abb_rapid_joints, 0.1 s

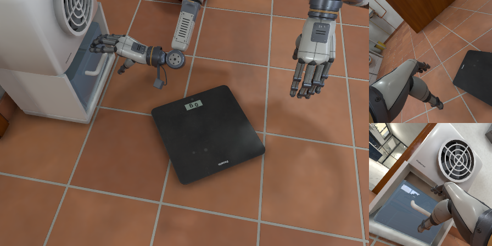R joints 0 5 6 50 88 82 -51, 285 -469 185, 1 -82 -58, 1 -58 82, 96, tips 15 -12 123, 21 106 124, 4 106 125, -13 107 122, -28 104 102. L joints 6 14 -34 130 -7 -97 35, 371 72 340, 0 0 -100, -100 0 0, 96, tips 15 12 123, 21 -106 124, 4 -106 125, -13 -107 122, -28 -104 102. Torso joints 58. Camera 893 -107 920, -50 -9 -86, -18 98 0
T_ROB_R: MoveAbsJ [0.2,5.3,6.3,50.3,88.3,82.3,-50.6], vmax, fine, tool0;
T_ROB_R: g_MoveTo 96.0;
T_ROB_R: Set_thumb [15.0,-12.0,123.1];
T_ROB_R: Set_index [21.1,105.7,124.2];
T_ROB_R: Set_middle [4.0,106.3,125.3];
T_ROB_R: Set_ring [-12.5,106.7,121.6];
T_ROB_R: Set_little [-28.2,104.4,102.2];
T_ROB_L: MoveAbsJ [6.0,13.7,-34.0,130.2,-6.9,-97.1,34.9], vmax, fine, tool0;
T_ROB_L: g_MoveTo 96.0;
T_ROB_L: Set_thumb [15.1,12.0,123.1];
T_ROB_L: Set_index [21.1,-105.7,124.2];
T_ROB_L: Set_middle [4.0,-106.2,125.3];
T_ROB_L: Set_ring [-12.6,-106.9,121.5];
T_ROB_L: Set_little [-28.2,-104.4,102.2];
Set_torso [58.4];

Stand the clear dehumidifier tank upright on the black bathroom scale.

T_ROB_R: MoveAbsJ [0.5,6.5,6.9,48.4,88.6,81.1,-49.1], vmax, fine, tool0;
